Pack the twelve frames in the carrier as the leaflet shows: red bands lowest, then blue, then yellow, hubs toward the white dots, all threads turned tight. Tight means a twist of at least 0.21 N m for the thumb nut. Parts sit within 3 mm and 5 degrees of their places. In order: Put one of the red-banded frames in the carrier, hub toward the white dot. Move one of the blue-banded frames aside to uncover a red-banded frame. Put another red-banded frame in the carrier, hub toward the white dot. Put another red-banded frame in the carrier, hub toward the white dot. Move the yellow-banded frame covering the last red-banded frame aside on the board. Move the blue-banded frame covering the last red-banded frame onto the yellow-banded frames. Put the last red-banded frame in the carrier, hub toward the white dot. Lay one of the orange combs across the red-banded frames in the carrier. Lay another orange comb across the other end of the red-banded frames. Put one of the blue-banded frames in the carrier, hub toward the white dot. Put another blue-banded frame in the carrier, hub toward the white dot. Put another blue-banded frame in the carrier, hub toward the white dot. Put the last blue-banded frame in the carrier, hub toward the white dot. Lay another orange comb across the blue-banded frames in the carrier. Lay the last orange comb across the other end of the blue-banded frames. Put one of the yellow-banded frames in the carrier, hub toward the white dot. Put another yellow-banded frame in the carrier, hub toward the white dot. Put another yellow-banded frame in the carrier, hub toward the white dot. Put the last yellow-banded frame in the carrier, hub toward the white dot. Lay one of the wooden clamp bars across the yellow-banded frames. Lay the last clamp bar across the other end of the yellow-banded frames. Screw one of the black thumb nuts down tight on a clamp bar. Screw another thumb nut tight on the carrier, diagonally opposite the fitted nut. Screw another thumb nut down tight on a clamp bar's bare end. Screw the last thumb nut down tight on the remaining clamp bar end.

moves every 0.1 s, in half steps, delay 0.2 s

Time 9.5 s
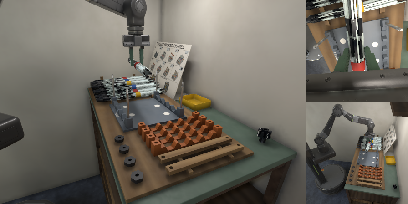C522 R483536440500600500599500513031e406440404

R537510414500590500500
R535532414498592501500
R534556419498588501500
R531580430499576498500
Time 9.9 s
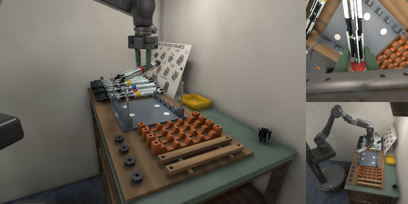C522 R491538421500600500584500446031e412441396

R524594442499560498500
R513596463500538500500
R504586482500518500500
R500560494499506498500
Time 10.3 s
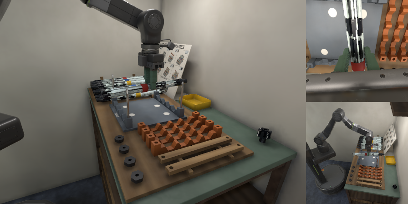C522 R498557407500600500545500411031e422449394

R499534498
R498514499
hold
hold
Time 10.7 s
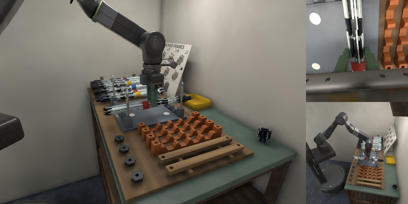C522 R498569406500600500541500409031e426454395

R498508501
R498522501
R498530501
R498528501
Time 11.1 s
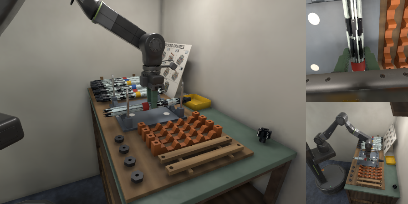C522 R498571406500600500541500409031e427455395

R498518501
R498508499
R498502499
hold
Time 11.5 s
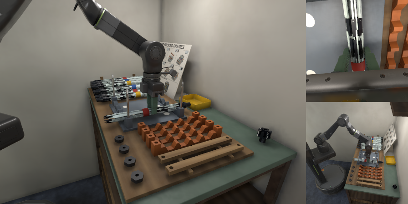C522 R499577406500600500541500409031e429457396

hold
R498500499500500500510
R498500499500500500506
hold
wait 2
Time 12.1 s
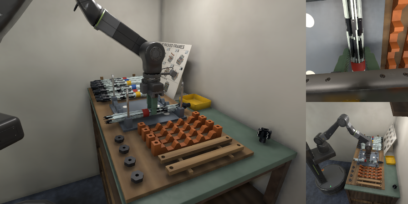C522 R498577406500600500541500409041e429458396

hold
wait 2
R498482499
R498462501
R496432501
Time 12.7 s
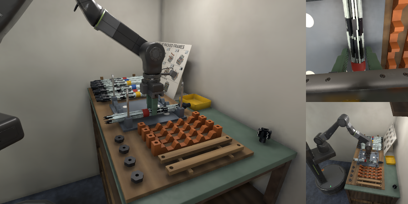C522 R499576406500600500541500409037e428457396

R494414508
R484422527
R474446550
R463472578
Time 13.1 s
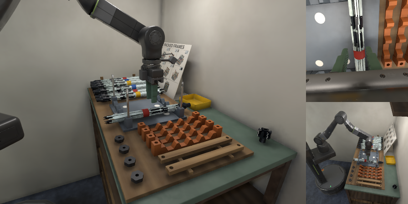C522 R497560409500600500541500409037e422449395

R452488601
R445498614
R442500617
R442500619
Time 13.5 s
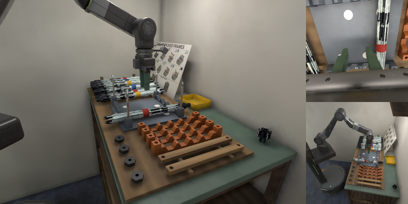C522 R488557430500600499541499409037e414447404

R442498619
R442498619
R444498616
R446500609
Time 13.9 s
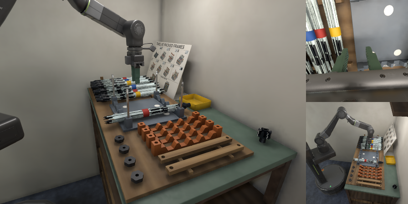C522 R475557456500600499541499409037e407449417

R451506598
R465520571
R478534543
R489532520
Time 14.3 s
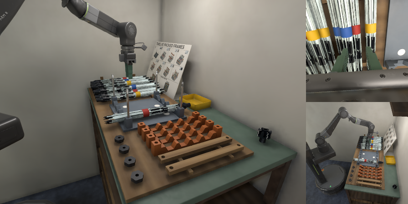C522 R466559477500600499541499409037e402454428

R495524505
R498510499
hold
hold
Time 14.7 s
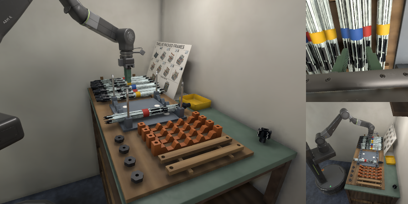C522 R465565480500600500541500409037e403457430

R498508501
R498520501
R498530499
R498532499
R499528498
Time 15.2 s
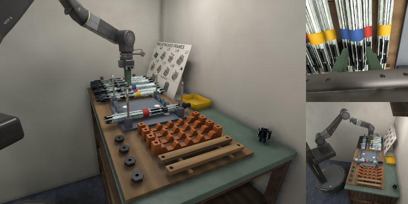C522 R464568480500600500541500409037e404459432

R499522498
R498514499
hold
R498500501
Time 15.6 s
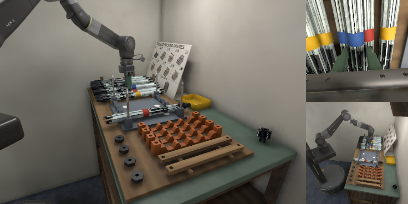C522 R465574480500600500541500409037e405462433

R498498499502500499463
R498498499
hold
hold
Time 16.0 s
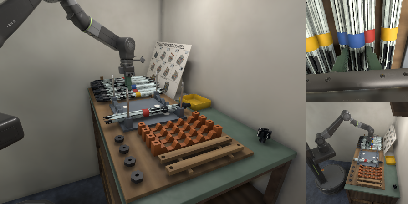C522 R464575480500600500541500409037e405462433

hold
hold
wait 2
R498482501
R498464501
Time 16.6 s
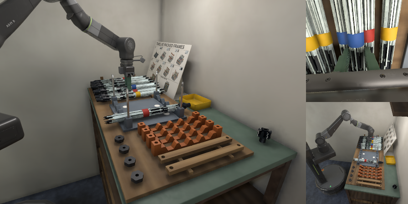C522 R464575480500600500541500409031e405462433

R498450501
R495448505
R486464524
R476486542
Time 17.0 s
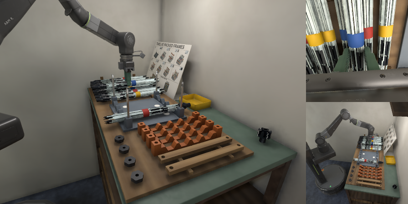C522 R464566481500600501541500409031e403457431

R475502546
R479506537
R489512520
R495516505
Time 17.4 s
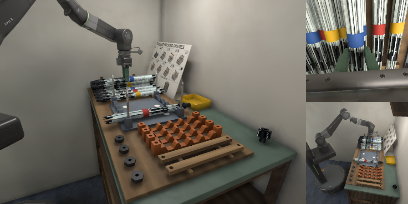C522 R460565490500600500541500409031e400460435

R498510501
R499502498
hold
hold
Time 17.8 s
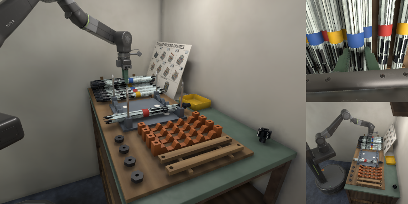C522 R460567491500600500541500409031e400461436

R498508499
R498520499
R498526499
R498526499
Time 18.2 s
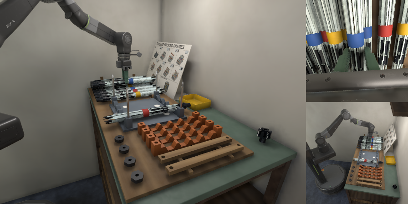C522 R460570490500600500541500409031e401463437

R498518499
R498508499
hold
R498500501
